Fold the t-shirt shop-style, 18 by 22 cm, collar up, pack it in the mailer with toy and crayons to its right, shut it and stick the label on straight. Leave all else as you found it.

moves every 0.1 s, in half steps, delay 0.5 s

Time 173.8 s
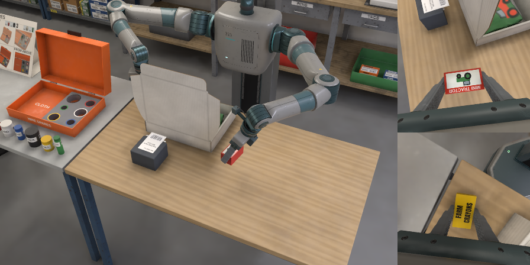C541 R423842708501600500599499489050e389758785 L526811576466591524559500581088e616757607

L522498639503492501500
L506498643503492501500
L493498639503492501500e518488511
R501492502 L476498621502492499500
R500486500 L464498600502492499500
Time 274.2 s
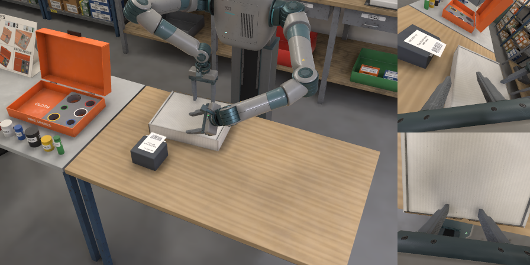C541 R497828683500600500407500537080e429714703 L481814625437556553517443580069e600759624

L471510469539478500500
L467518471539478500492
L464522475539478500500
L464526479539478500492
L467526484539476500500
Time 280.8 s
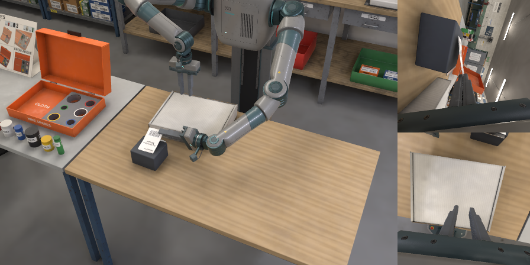C541 R477803666500600500407500537030e419702718 L450815615411510545474408470000e574781634

hold
L502498505
hold
hold
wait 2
R494492501500500500497 L503482501496500502500
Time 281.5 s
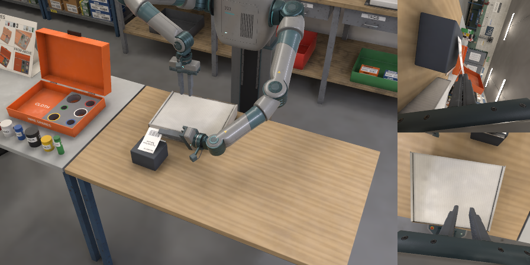C541 R477803666500600500407500537030e419702718 L449814614411510545474408470000e573780634

R483484501 L502468499495500502500
R477478502500500500497 L502456499493500503500
R475478503500500500497 L501456502493502503500
R475478503 L501460502491502504500
R476480500 L501464502491502504500
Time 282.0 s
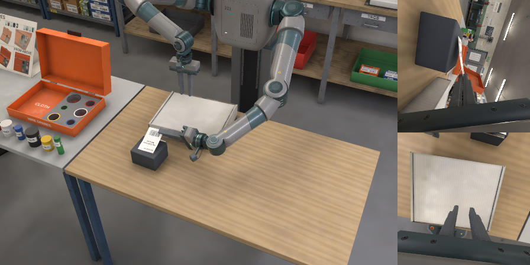C541 R477803666500600500407500537030e419702718 L449814615411510545474408470000e574780634

R478480501 L501470502491500504500
R483484501500498500496 L502478504492500506500
R487488501 L509486509494500505500
R490492502 L519492518494502505500
R495494502 L533494533495502502500
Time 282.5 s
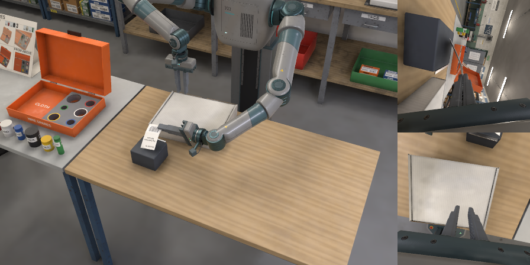C541 R473800666500600500407500537024e417701721 L449807614412511545476406475000e576777632

L549496544495500502500
L562496559495500502500
L573496568495500502500
L579496576495502504500
L580496580495502504500
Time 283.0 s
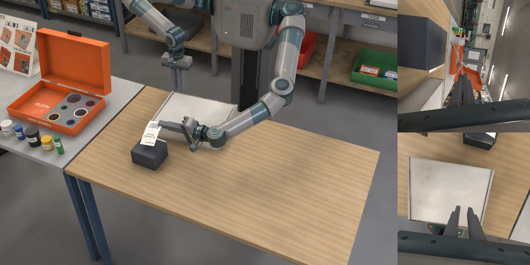C541 R469797665500600500407500536020e415700724 L451804616411510545479404480000e579776631

L578498579495502504500e594502503
L573496574495502502500e587500507
L569498570496500502500e578498508
L565500565e574504512
L561502562500498500500
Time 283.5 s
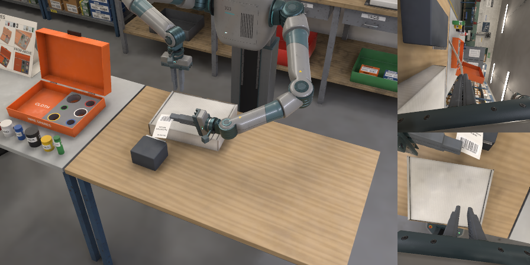C541 R469797665500600500407500536020e415700724 L462803626411511544480403483000e599777629

L558502559500496500500
L556502560500496500500
L556502560500496500500
L556504560500496500500
L555504558500494500500
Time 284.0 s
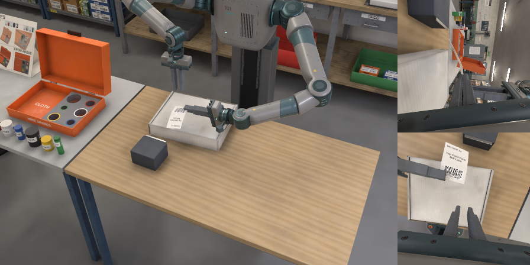C541 R469797665500600500407500536020e415700724 L478804642411510544482403486000e618777630

L555506558
L555506558501494502500
L553508559
L550508556500496500500
L536506541498496501500
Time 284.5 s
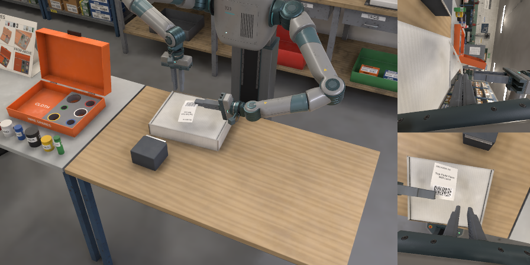C541 R469797665500600500407500536020e415700724 L488804652409511541482403485000e632778634

hold
hold
hold
hold
hold
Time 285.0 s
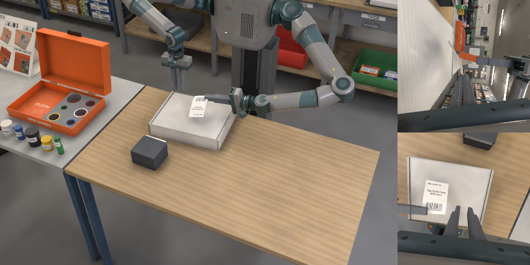C541 R469797665500600500407500536020e415700724 L500806664408510537483403484000e644780640

hold
hold
L498498501
hold
hold
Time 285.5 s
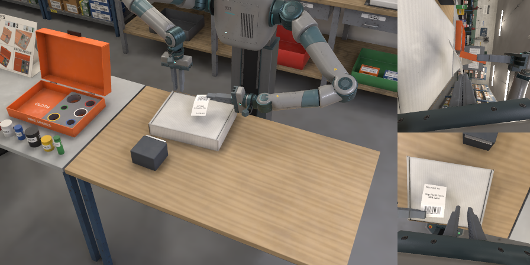C541 R469797665500600500407500536020e415700724 L501807666407510536483403485000e647781641

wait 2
R501500502 L497506497
R502504499 L494514492
R504508498 L492518486
R505508496 L492518486
R505508496 L493516490
R505508496 L495516494
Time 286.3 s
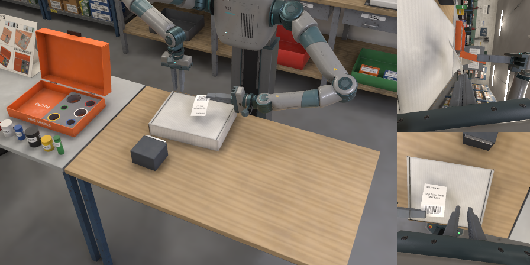C541 R469797665500600500407500536020e415700724 L501807666407510536483403485000e647781641

R504508498 L499514498
R504508498 L500512500
R504508498 L499510503
R505508496 L499510503
R505508496 L502512504
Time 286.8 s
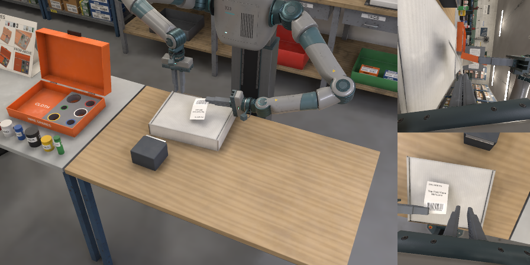C541 R470798665500600500407500536020e415701723 L500810663407510536484403485000e645784642

R505510496 L504514505
R505510498 L507518506
R505510498 L510520507
R505508498 L510520507
R505508496 L511518506
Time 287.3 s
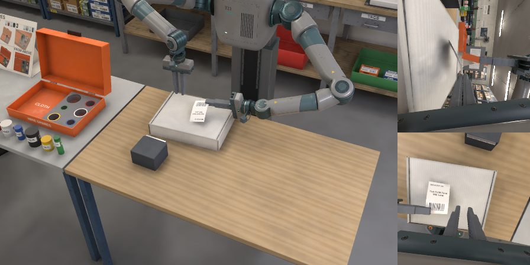C541 R471801663500600500407500536020e416702721 L500813663407510536484403485000e645785642

R505508496 L510518507
R503508497 L509516505
R503508497 L506516504
R503508497 L504514505
R505508498 L504514505
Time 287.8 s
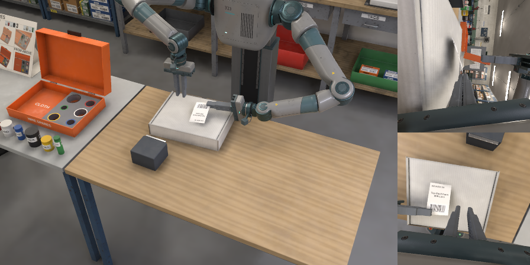C541 R472803662500600500407500536020e417704719 L501817663407510536484403485000e646788644

R505508498 L502512504
R504506498
hold
hold
hold
